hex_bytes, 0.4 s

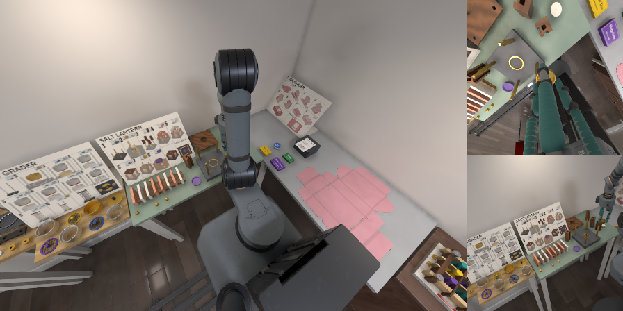R -18 639 526, 0 100 2, 85 -1 52, 44. Base. Camera 839, 0 81 59, 100 0 0

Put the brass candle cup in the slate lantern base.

A034C2A03800800800BBC800800800
